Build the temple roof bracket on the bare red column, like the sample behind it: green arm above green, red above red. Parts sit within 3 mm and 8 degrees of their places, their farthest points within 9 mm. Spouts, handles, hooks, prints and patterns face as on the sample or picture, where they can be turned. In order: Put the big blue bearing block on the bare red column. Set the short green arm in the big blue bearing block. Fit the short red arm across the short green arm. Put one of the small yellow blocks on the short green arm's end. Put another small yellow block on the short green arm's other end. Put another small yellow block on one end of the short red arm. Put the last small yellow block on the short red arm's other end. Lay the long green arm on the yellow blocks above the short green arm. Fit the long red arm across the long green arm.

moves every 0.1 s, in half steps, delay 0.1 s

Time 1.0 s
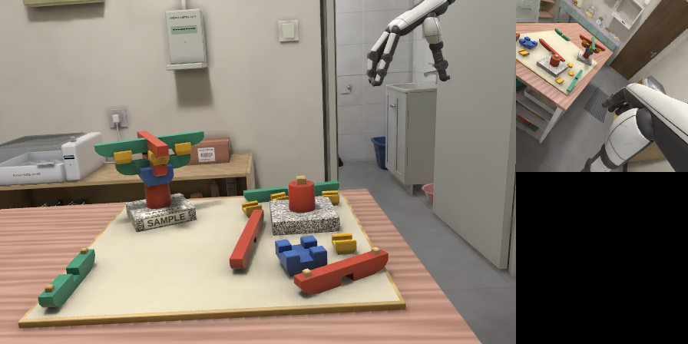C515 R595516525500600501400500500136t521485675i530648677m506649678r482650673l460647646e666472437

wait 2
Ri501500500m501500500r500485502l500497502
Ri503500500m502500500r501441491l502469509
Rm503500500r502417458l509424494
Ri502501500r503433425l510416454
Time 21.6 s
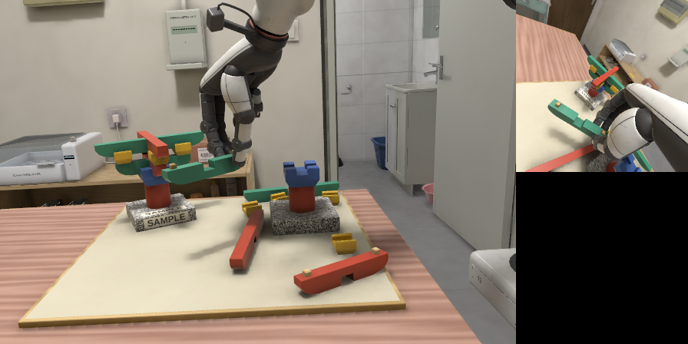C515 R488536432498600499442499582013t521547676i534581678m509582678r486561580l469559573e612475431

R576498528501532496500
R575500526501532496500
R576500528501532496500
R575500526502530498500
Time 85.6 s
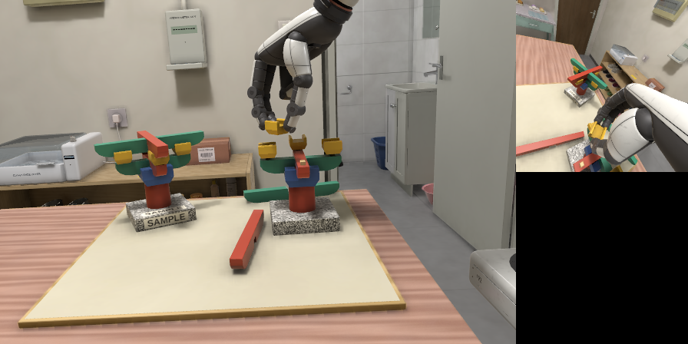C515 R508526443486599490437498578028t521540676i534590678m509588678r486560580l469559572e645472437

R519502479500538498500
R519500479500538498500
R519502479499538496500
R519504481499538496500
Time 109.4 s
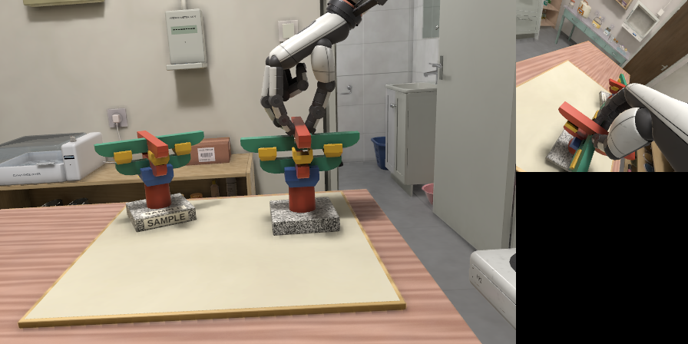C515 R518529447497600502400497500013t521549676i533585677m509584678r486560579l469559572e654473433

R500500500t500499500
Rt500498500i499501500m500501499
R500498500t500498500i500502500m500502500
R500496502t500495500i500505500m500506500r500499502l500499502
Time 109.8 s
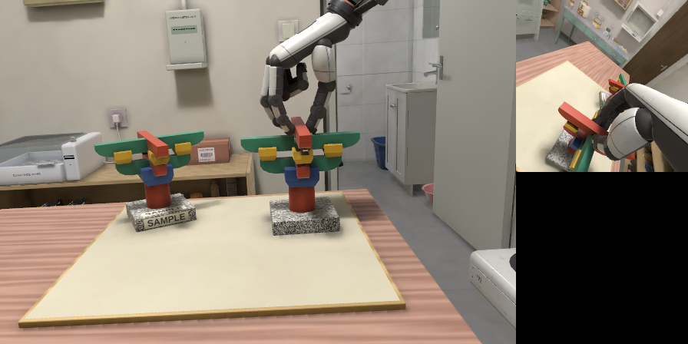C515 R518529447497600502400497500017t521547676i533587678m509586678r486560579l469559572e654473433

R502496512t500494500r500496504
R502496522t500496500r500498509l501497507
R501498532i501501500r500499506l501498505
R502500536r500500504l502497505
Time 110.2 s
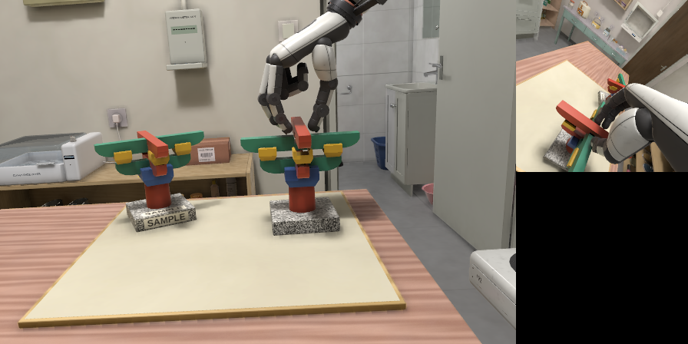C515 R518528449497600502400497500028t521541676i533591678m509592678r486557584l469557576e654473433

R503502532t500500501r500500503l501498504
R501504520t500502501i500498500m500497500r500500506l500500506
R500504510t500504500i500496500m500495500l500501504
Rt500506500m500495500
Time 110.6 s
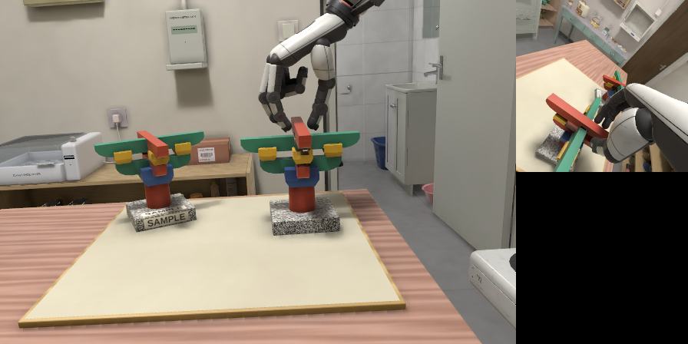C515 R518528455497600501400497500028t521541677i534591678m509591678r486557591l470555583e652473432

Rt500505500i500496500m500495500
Rt500504500i500496500m500495500
Rt500505500i500496500m500495500
Rt500502499i499500500m500499499
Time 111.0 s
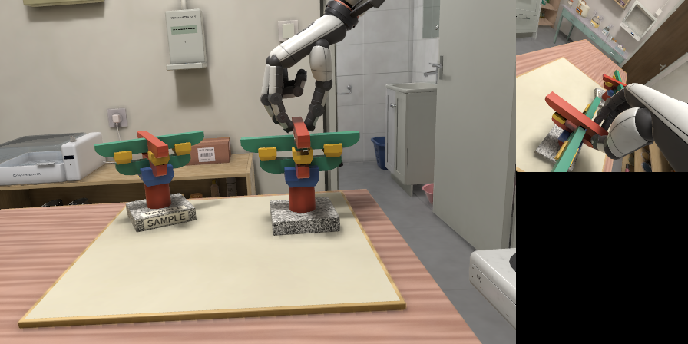C515 R518529456497600502400497500017t521547677i534586678m509585678r486557594l470555585e652473432

Rt501512496i499496498m499495497r500500498l500500498
Rt502523492i498490497m499490495r500500496l501500496
Rt503530489i498486495m499486494r500500496l501501496
R500500500500498500500r500500496l501501496
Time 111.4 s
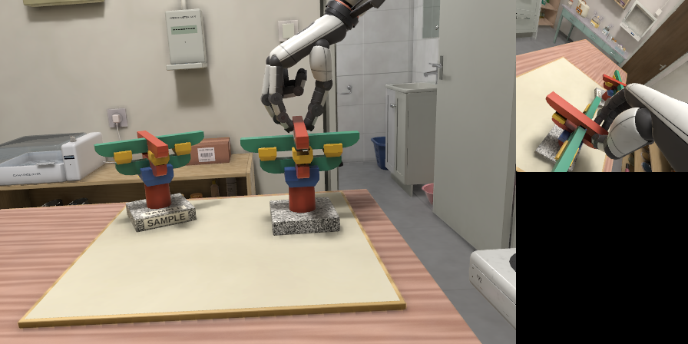C515 R518529456497600502400497500014t521549676i533585678m509584678r486557591l470556582e652473432

R500502500500496502500m499486494r500500496l501501496
R500504500r500501496
R500504502r500501496l500501497
Rr499501496l500501497
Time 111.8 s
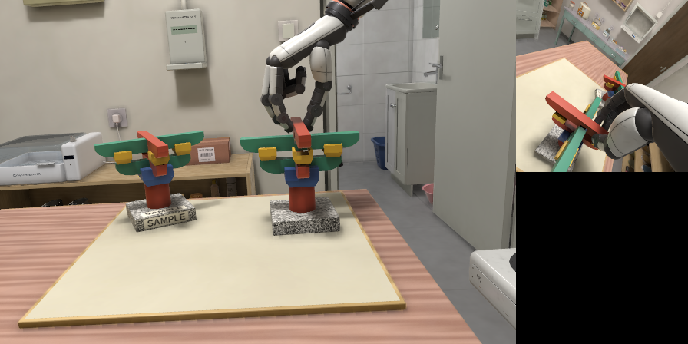C515 R518529455496600502400496498013t521549676i533585677m509584678r486557586l470557577e652473432

hold
R500502500r499501497l500501497
hold
hold
R502502500502500502500r500502499l500501499
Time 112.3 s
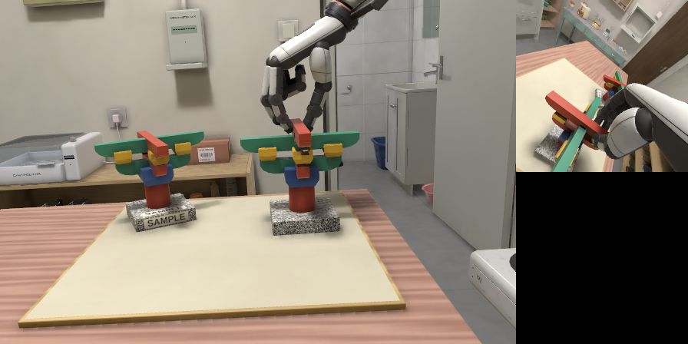C515 R518529456496600502400496498013t521549676i533585677m509584678r486559581l469559573e652473432

R502504498505500505500
R502506498
R502506500502502502500
hold
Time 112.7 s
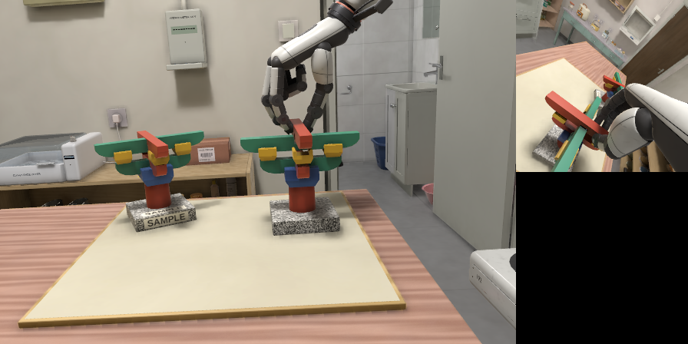C515 R518530455494600503400494498013t521549676i533585677m509584678r486560580l469560572e654473432

R500502500
hold
hold
R500504500502500502500
R502506500502502502500
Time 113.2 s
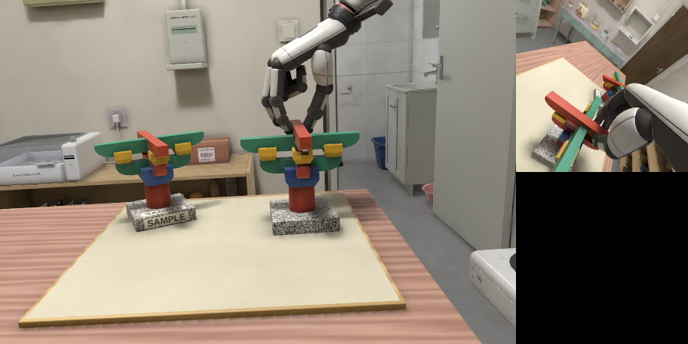C515 R518530455494600504400494499013t521549676i533585677m509584678r486560580l469560572e654473432

R502506500502502502500
R500506500
R500506500
hold
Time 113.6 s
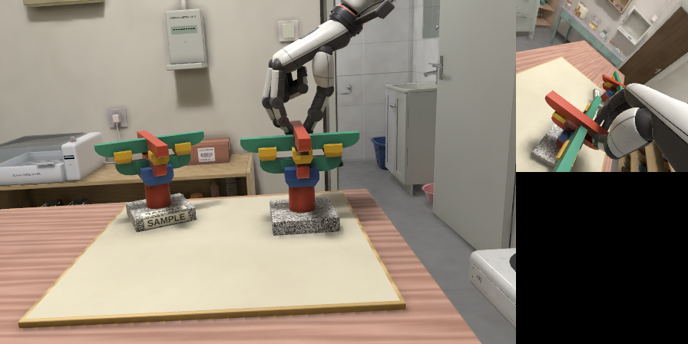C515 R518531455492600505400493500013t521549676i533585677m509584678r486560580l469560572e655474432

hold
R500502500t503521493i498490497m499488495r500501499
R500500500t501507498i499497499m500496498
Rt500499500i500501500m500501500r500499500
Rt500499500i500501500m500501500r500499500
Rt500499500i500502500m500502500
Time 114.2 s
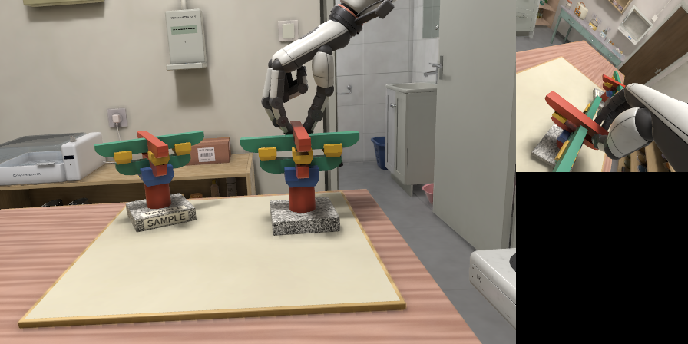C515 R518531455493600505400493499016t521548676i533586678m509585678r486561580l469560572e655474432

Rt500498500i500502500m500502500
R502498500t500495500i500505500m500506500r500500502l500499502
R502494500t501494500m500505499r500499505
R501484494t501496500i500502500l501497507
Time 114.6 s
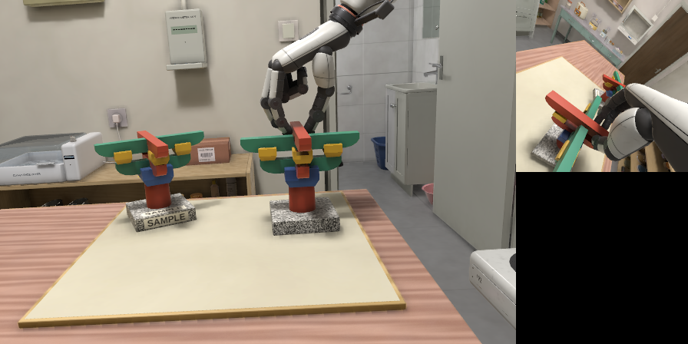C515 R518531455493600505400493499022t520545676i533589678m509589679r486560580l469559573e655474432

R499474484500502500500r500498509l501499504
R499470470500512500500l501498507
R498472462498520500500i500501500r500499507l501499506
R499482468498514500500r500500503l501498504
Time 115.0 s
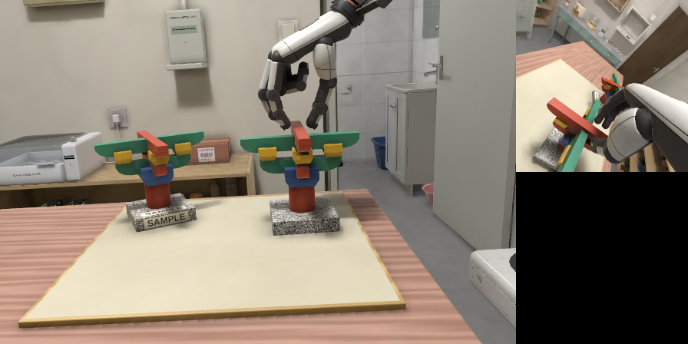C515 R518526452493600505400493504029t521541676i533591678m509592678r486557590l469557579e656474433

R500492478500508500500r500500502l500500502
R500500488498524500500l500500501
R501502494496544503500
R500500498496552503500
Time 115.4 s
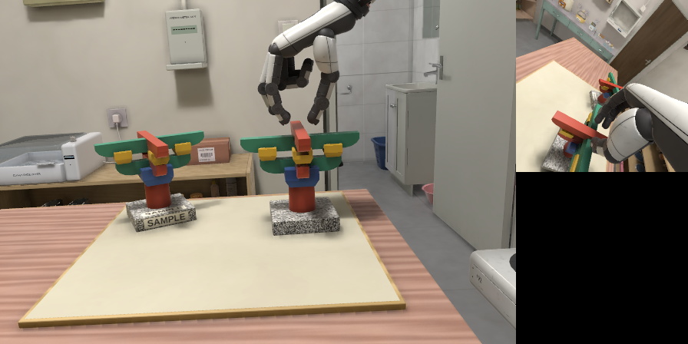C515 R518524447493600505402492518029t521541676i533592678m509592678r486557593l469555584e657474435

R500500500496558503500
R500500500496566503500
R500500500496574503500
R498500502496582501500
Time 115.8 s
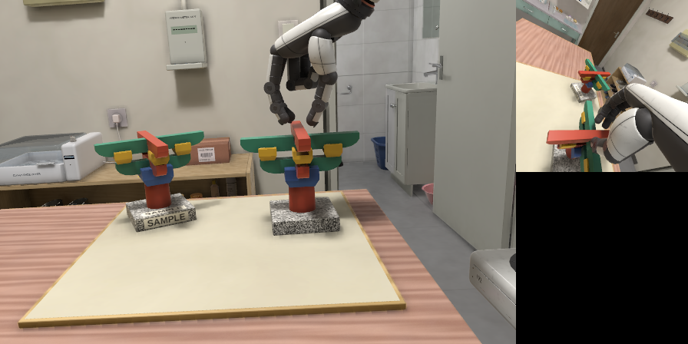C515 R518524446492600505420491559029t521541676i533592678m509592678r486557594l469555584e654473438

R498502502494588501500
R498504500494590501500
R500504502495582497500
R497502505492560487500
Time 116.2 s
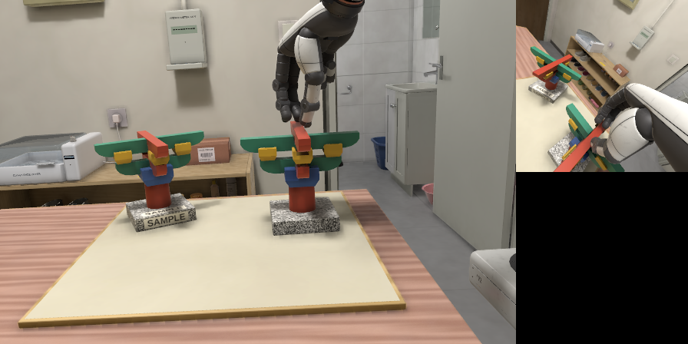C515 R517524447491599505472493596029t521541676i533592678m509592678r486557594l469555584e637472437

R495502505489534484500
R497504505492516489500
hold
hold
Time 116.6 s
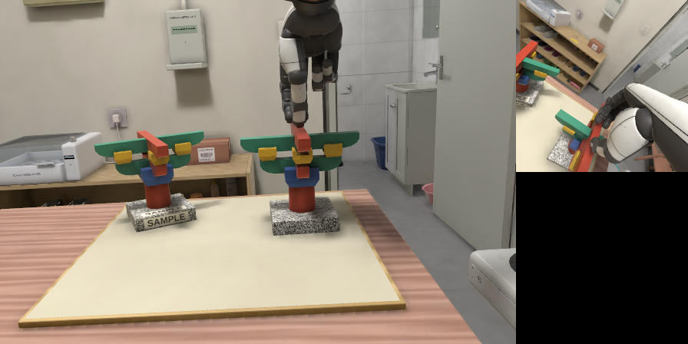C515 R517524447498600501503499600029t521541676i533592678m509592678r486557594l469555584e622473433

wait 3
R502498502
hold
hold
R505504503
R505510503
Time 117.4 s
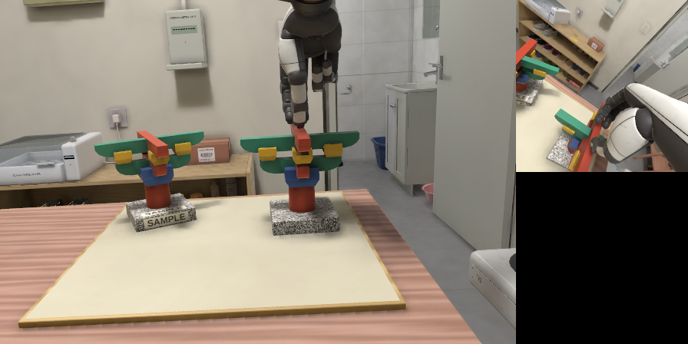C515 R517524447499600500503500600029t521541676i533592678m509592678r486557594l469555584e622473433

R503512504
R502514502
R502516502500502498500i500501500
R500516500t500504499i500499500m500499500r500500499l501500499
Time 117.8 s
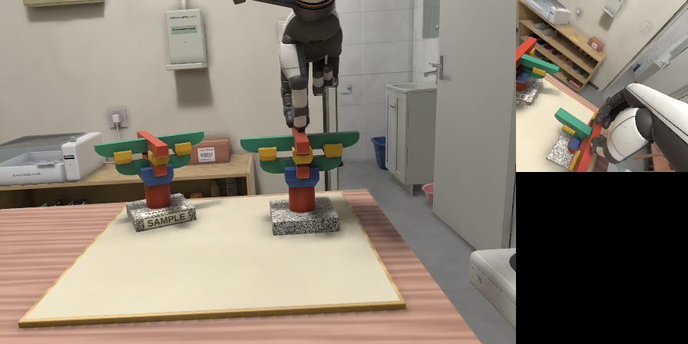C515 R517526447499600500503500600029t521541676i533592678m509592677r486557594l469555584e623473434

R500516500t501509498i500497499m500497499r500500496l501501496
R502520500t501512497i500495499m500495498
R502522502t501509498m500496499r500500496l501501496
R502524502t500505499r500500496l501501497
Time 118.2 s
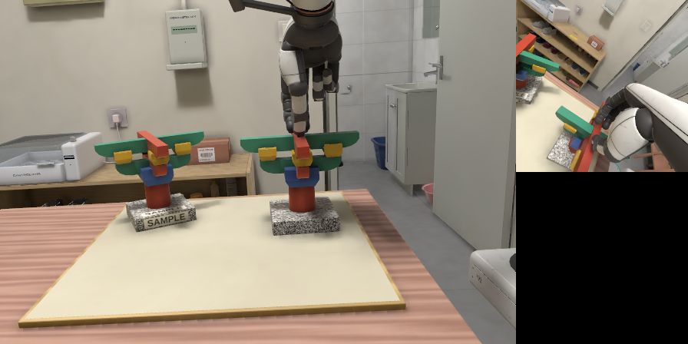C515 R517529447499600500504500600021t522547675i533590677m509589676r486557590l470556581e622473434

Rt500501500r500500496l500501497
R502524498t500498501i500500501m500501501r500501496l500501497
Rt500496502i500501501m500502501r499501496l500501497
Rt499495502i500502501m500503501
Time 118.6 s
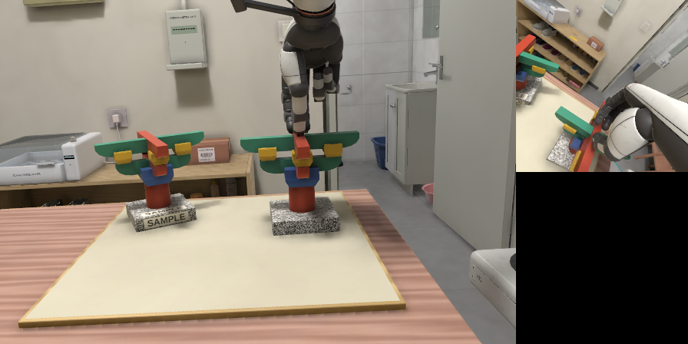C515 R517529448498600501504499600015t522551674i533588676m509587676r486557585l470558577e623473434

R500522498t499494502r499501499
R500510498t499493502i500503501m500503501r500501502l501499502
R500494498t499490502i501504501m500504501r500499503l501497504
R501482496t499484502i501511501m500510501r500499508l501497505
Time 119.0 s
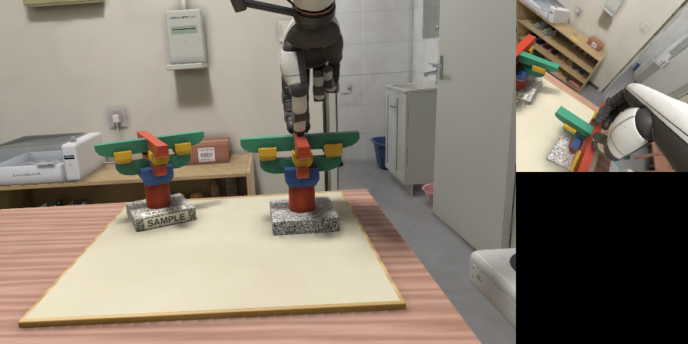C515 R517529447499600501504499600017t522550674i533588677m509589677r486558584l470558575e622473434

R501468494t500481501i500515501m500514501l501497505
R502444475t500481500i500517500m500517500r500500506l500500502
R500426455t500486500i500513500m500513500l500500502
R500424439l500500502
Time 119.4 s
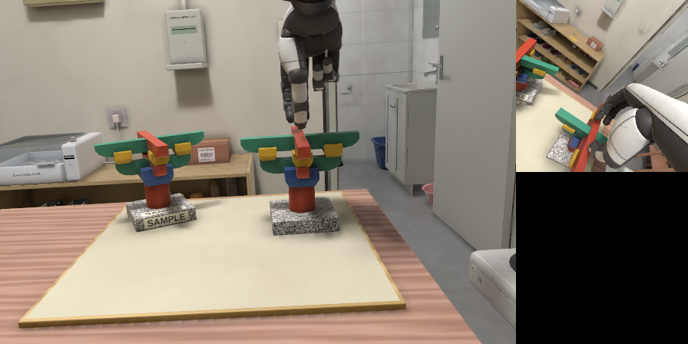C515 R517522445499600500504500600055t521528676i533605678m509605678r486557592l470554582e621473433

R499438433
R499462445l500501502
R500484465
R502496486
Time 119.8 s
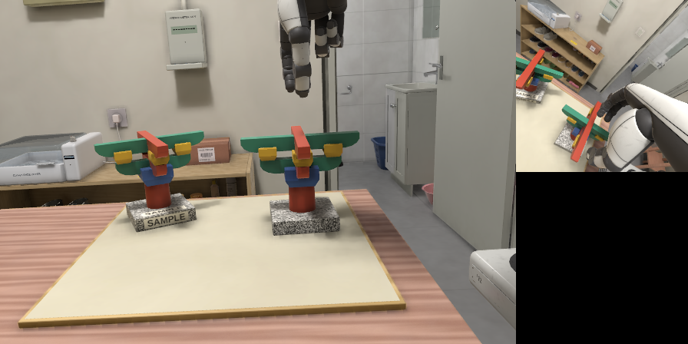C515 R517509432499600501504499600070t521521676i534612678m509612678r486557594l469555584e615474429

hold
Rl501500500
hold
Rt500503500i500497500m500497500
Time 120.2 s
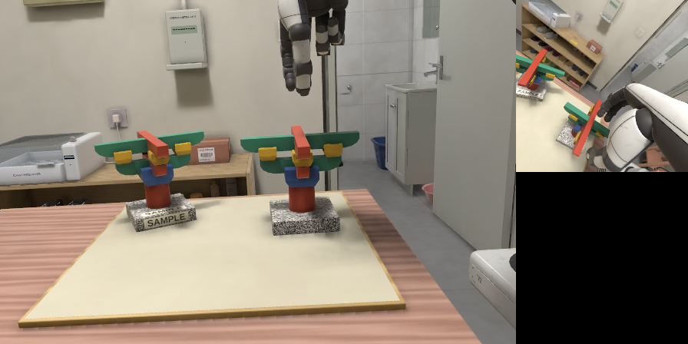C515 R517508430499600500504500600070t521520676i534612678m509612678r486557594l469556585e614475428

R503498504t500509500i500492500m500492500
R506500509t500512500i500488500m500488500
R517506526t500511500i500488500m500488500
R528514542t500510500i500488500m500489500
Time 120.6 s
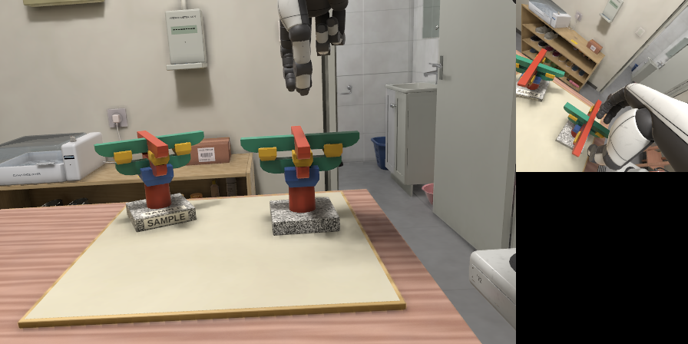C515 R517508430499600500504500600054t521529676i534604678m509604678r486557594l470555584e614475429

R537532561t500509500i500495500m500495500
R542552566500502500500t500503500i500496500m500496500
R536564555t500503500
R525564538t501504499i500496499m500497499r500500499l500500499
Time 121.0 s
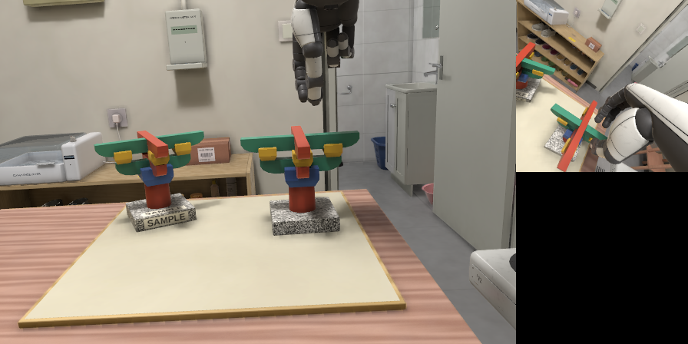C515 R524516442500600500504500600033t521539677i534594678m509594678r486557594l470555584e625472434

R514550520t500501500i500499500m500499500r500500501l500500501
R505530507l500500501
R502512500
Ri500501500
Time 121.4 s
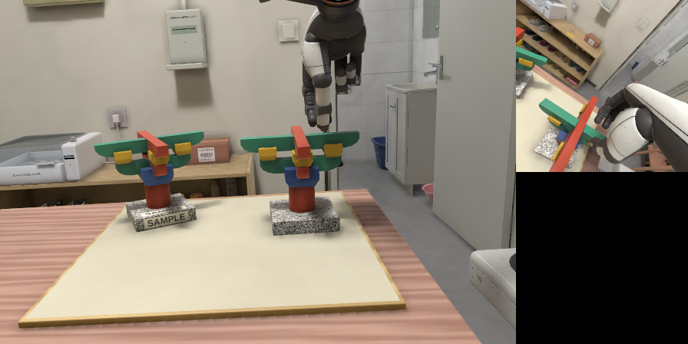C515 R527527447500600500504500600029t521541676i534592678m509592678r486557594l470555585e631472435

Rr500500499
R500500502
hold
R502508502
R502518502
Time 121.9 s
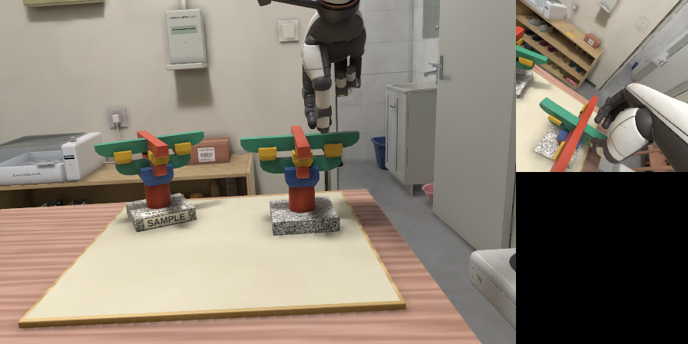C515 R527527447500600500505500600030t521540677i534593678m509592678r486557594l470555585e631472435

R502524502
R500520502t500503500i500497500m500497500
R500514502t500505500i500495500m500495500
R502506502i500495500m500495500
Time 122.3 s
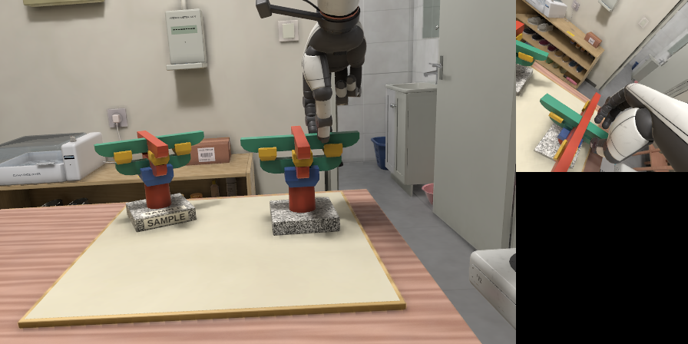C515 R527532447500600500504500600029t521541677i534592678m509591678r486557594l470555585e631472435

Rt500504500i500495500m500495500
Rt500504500i500495500m500495500
Rt500504500i500495500m500495500
Rt500501500i500499500m500499500
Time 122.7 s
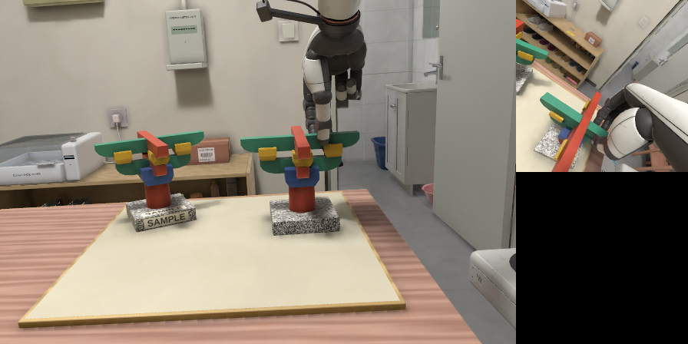C515 R527532447500600500505500600017t521546677i534585678m509585678r486557594l470555585e631472435

Rt500507498i499497499m500497498r500500499l501500498
R500500502500498502500t501514496i499494498m500494497r500500496l501500496
R500500502500496502500t502518494i498492497m500491496r500500496
R502500502500496500500r500500496l501501496
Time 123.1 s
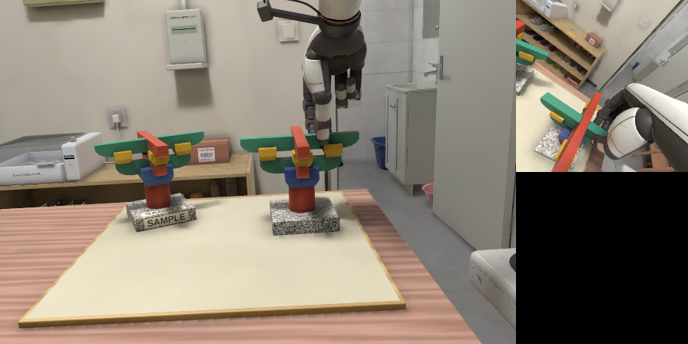C515 R527533447499600501504499600015t522548677i534584678m509584678r486557591l470556582e632472435

R502498502500496500500t501517495i498491497m499491496r500500496l501501496
R501498504498496500500r500500496
Rr500501496l500501497
Rr500501496l500501497
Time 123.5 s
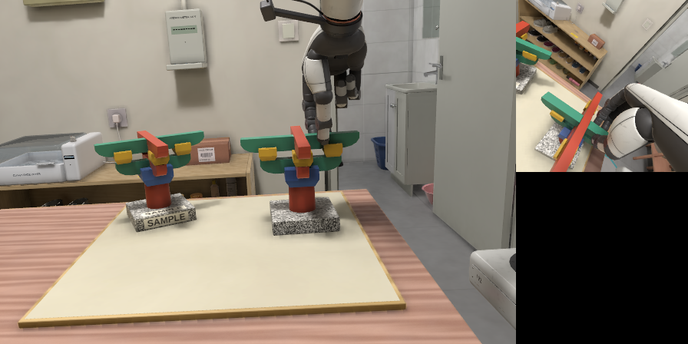C515 R527533447499600500501500600014t521548676i533584678m509584678r486557586l470557578e633472436

hold
Rr499501497l500501497
hold
R502500500500498500500r499502498l500501498
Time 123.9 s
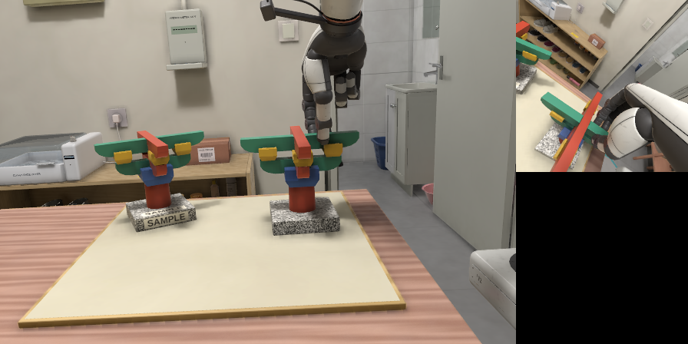C515 R527533447499600500501500600014t521548676i533584678m509584678r486558582l470558574e633472436

hold
R500498502500498500500
R500498502500496500500r500502499l500501499
hold
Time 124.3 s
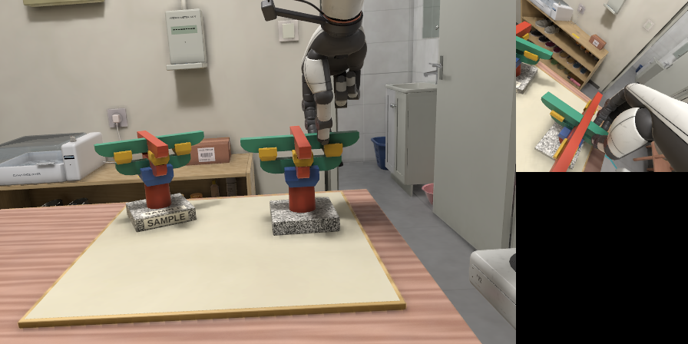C515 R527533447499600500499500600014t521548676i533584678m509583678r486559580l469559573e633472436

R502500502500500500500t501513496i499493498m500493497
R502500502500502500500t500504499i500498499m500498499r500499500l500499500
R502498500500502500500t500499500i500501500m500501500r500499501l500499501
Rt500499500m500501500
